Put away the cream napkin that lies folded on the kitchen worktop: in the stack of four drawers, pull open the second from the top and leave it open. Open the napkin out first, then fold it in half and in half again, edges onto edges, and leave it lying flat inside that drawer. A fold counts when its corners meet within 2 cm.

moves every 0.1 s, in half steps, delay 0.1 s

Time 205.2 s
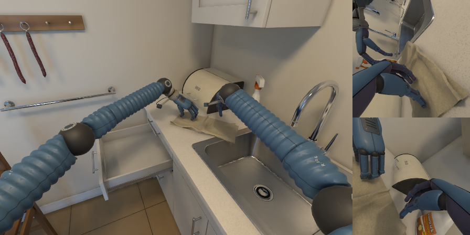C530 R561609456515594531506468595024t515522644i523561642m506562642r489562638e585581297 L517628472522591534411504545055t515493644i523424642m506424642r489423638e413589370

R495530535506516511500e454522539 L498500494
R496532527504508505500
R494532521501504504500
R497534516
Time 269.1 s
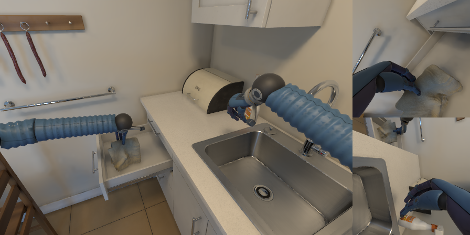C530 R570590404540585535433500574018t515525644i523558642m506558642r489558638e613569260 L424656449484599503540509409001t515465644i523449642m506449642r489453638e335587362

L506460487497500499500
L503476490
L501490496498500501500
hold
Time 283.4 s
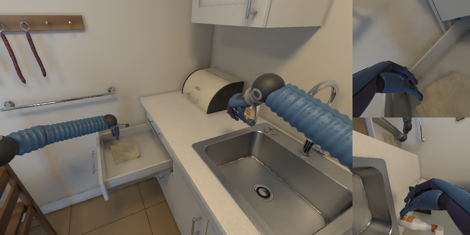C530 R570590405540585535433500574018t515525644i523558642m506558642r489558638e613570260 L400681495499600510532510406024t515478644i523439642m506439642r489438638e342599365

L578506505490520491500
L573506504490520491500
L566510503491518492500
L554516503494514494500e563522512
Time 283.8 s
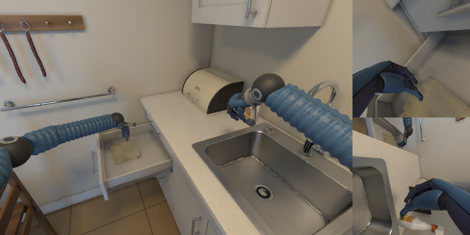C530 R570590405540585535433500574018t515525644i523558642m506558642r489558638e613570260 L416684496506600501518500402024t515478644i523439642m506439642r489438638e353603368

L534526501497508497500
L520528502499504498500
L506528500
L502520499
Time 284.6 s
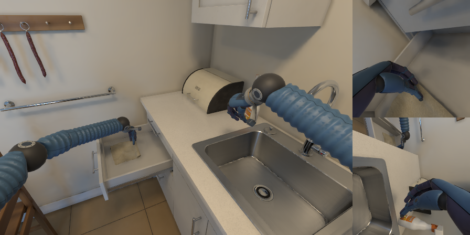C530 R570590404540585535433500574018t515525644i523558642m506558642r489558638e613570260 L425694497509600497510496401024t515478644i523439642m506439642r489438638e363610369

L499512498
L501512497
L501514496
L501514496
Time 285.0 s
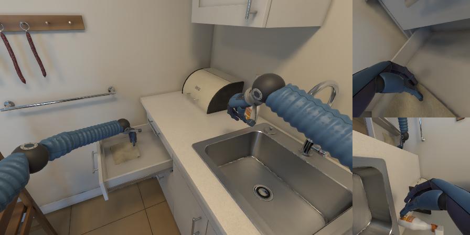C530 R570590404540585535433500574018t515525644i523558642m506558642r489558638e613570260 L425698497509600497510496401024t515478644i523439642m506439642r489438638e364612369

hold
hold
hold
hold
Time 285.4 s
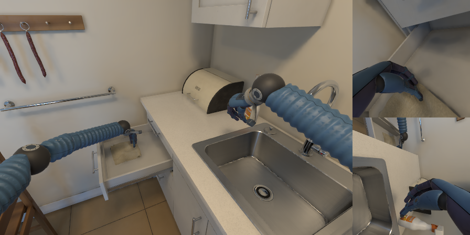C530 R570590404540585535433500574018t515525644i523558642m506558642r489558638e613570260 L425700497509600497510496401024t515478644i523439642m506439642r489438638e365613369

L499496498
L499500498
L499504498
L499506496
L499504496
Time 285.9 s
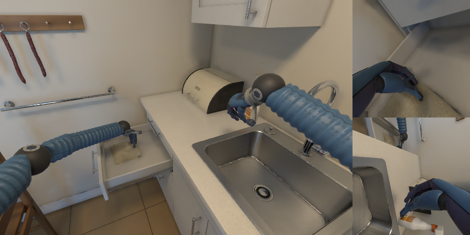C530 R570590404540585535433500574018t515525644i523558642m506558642r489558638e613570260 L425701497509600497510496401024t515478644i523439642m506439642r489438638e365614369

hold
hold
L501502497m500499501
hold
L499504496t500501500
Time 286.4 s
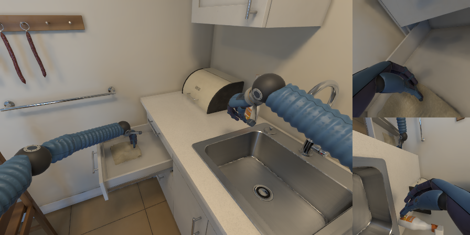C530 R570590404540585535433500574018t515525644i523558642m506558642r489558638e613570260 L425702497509600497510496401024t515478644i523439642m506439642r489438638e366614369

L499504496
Lm500498501
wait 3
L499490496
L499474496m500497501
L499460496
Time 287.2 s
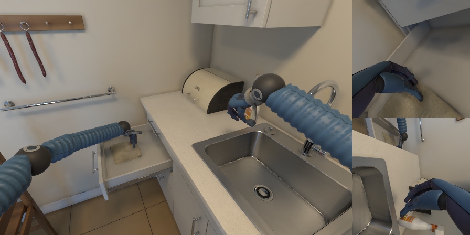C530 R570590404540585535433500574018t515525644i523558642m506558642r489558638e613570260 L425701497509600497510496401025t515479644i523439642m506438642r489438638e365614369

L499452496m500501500
L499450496
L492454496501498502500t500498500i500501500m500503499r500502500
L477458495503494503500t500495500i500504500m500505499r500506500
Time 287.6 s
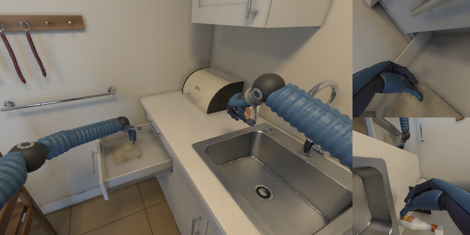C530 R570589404540585535433500574018t515525644i523558642m506558642r489558638e613570260 L425692497509600497510497401025t515479644i523439642m506438643r489438638e362610369

L462462494506490504500t500495500i500504500m500506500e478478499
L442470490506484506500t500495500i500504500e469478496
L427476489509480508500t500496500m500501500e459482491
L418480488511478509500t500499500i500501500m500501500
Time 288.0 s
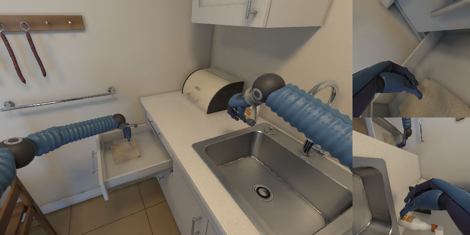C530 R570589404540585535433500574018t515525644i523558642m506558642r489558638e613570260 L415686496505600502520501402014t515473644i523444642m506444642r489444638e354604368

L418482488511478509500t500499500i500501500
L422480489510480509500
L427480489510480509500
L442484490507484508500e483494493
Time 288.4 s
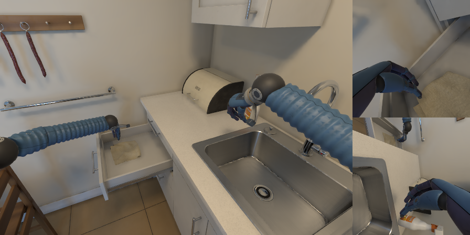C530 R570590404540585535433500574018t515525644i523558642m506558642r489558638e613570260 L398682495498599511534511407012t515472644i523445642m506445642r489444638e342601365

L459488493506490506500e493496498
L480492496503494503500
hold
hold
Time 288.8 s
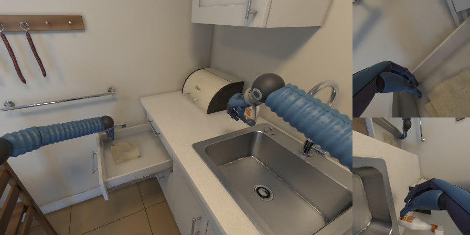C530 R570590404540585535433500574018t515525644i523558642m506558642r489558638e613570260 L390681494494599514540515410012t515472644i523445642m506445642r489444638e337599363

L501494497
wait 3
L503494497
hold
hold
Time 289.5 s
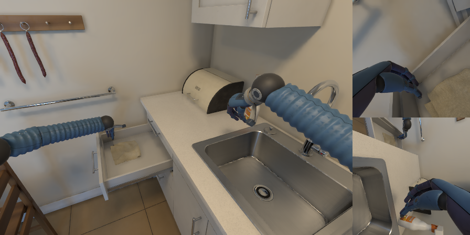C530 R570590405540585535433500574018t515525644i523558642m506558642r489558638e613570260 L390681494494599514540515410012t515472644i523445642m506445642r489444638e337599363

hold
L502494495499502504500
L508494491499506511500
L514496485498510518500
L516498480495512523500
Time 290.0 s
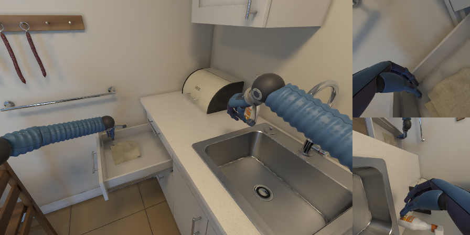C530 R570590404540585535433500574018t515525644i523558642m506558642r489558638e613570260 L390681493490599514538516409012t515472644i523445642m506445642r489444638e338599363

L518496479495514529500
L519496476496514531500
L523500473496516531500e534492514
L521500476496516531500
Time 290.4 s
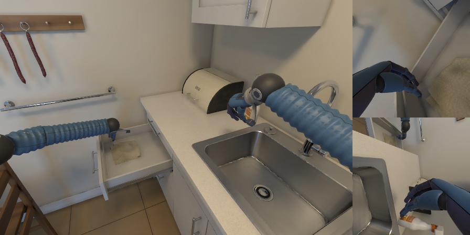C530 R570590404540585535433500574018t515525644i523558642m506558642r489558638e613570260 L393681489473595512525520405012t515472644i523445642m506445642r489444638e341597365

L521496476496516531500
L521500474494516532500
L521500474494516532500
L521500476496516531500
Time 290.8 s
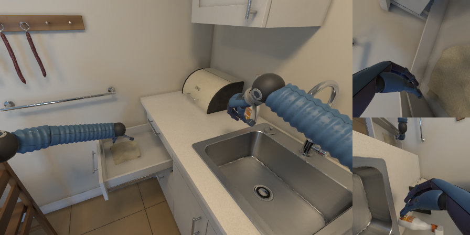C530 R570590404540585535433500574018t515525644i523558642m506558642r489558638e613570260 L396681484453587514509520403012t515472644i523445642m506445642r489444638e345595366

L519502475496514531500
L518504473496516531500e533498510
L517510471496516531500e535496509
L517518469498516530500
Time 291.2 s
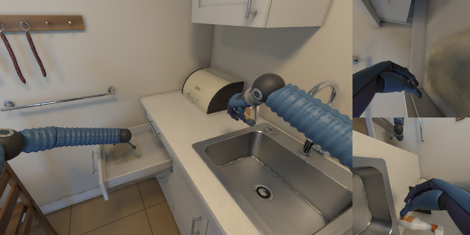C530 R570590404540585535433500574018t515525644i523558642m506558642r489558638e613570260 L399682479436575518493517402012t515472644i523445642m506445642r489444638e349593368

L514528468501514527500
L512538466502512525500
L507536472503510520500
L505530477503508514500
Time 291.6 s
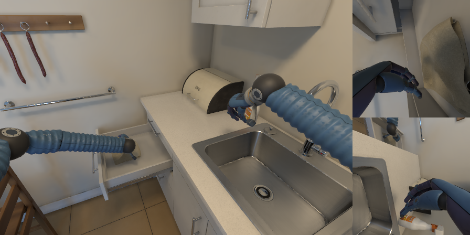C530 R570590404540585535433500574018t515525644i523558642m506558642r489558638e613570260 L402687474425561525480515403012t515472644i523445642m506445642r489444638e354594369

L504514486501504508500e511526502
hold
L499498498
hold
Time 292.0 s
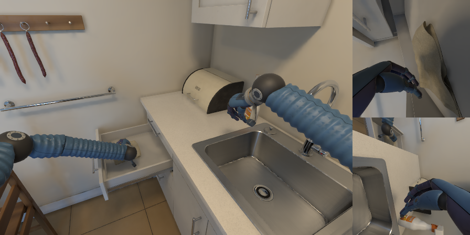C530 R570590404540585535433500574018t515525644i523558642m506558642r489558638e613570260 L403692471421555528475514404012t515472644i523445642m506445642r489444638e354598369

hold
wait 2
L497498499
hold
hold
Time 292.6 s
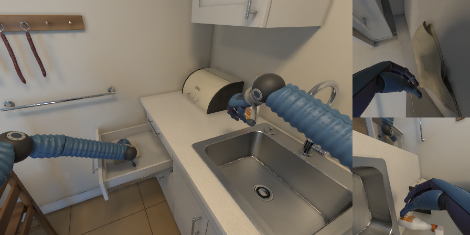C530 R570590404540585535433500574018t515525644i523558642m506558642r489558638e613570260 L402692471421555528475514404012t515472644i523445642m506445642r489444638e354598369

hold
L499494498501498497500t500504500i500496500m500496500r500496500
L501494496504494494500t500508500i500493500m500492500r500493500
L499494492506488487500t500511500i500490500m500490500r500490500
L498492488507484483500t500512500i500489500m500489500r500489500
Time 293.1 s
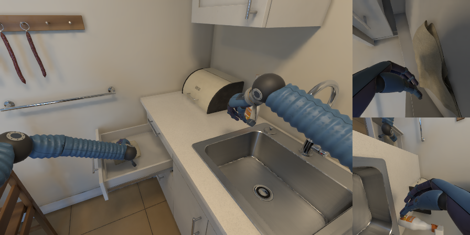C530 R570590404540585535433500574018t515525644i523558642m506558642r489558638e613570260 L402692471422556527477515404019t515475644i523441642m506441642r489440638e354598369

L497490486510480480500t500511499i500489500m500489499r500489500
L499490484511478477500t500511499i500489500m500489500r500489500
L499490484513476476500t500511499i500490500m500489500r500490500
L497490484513476476500t500510499i500492500m500492500r500492500
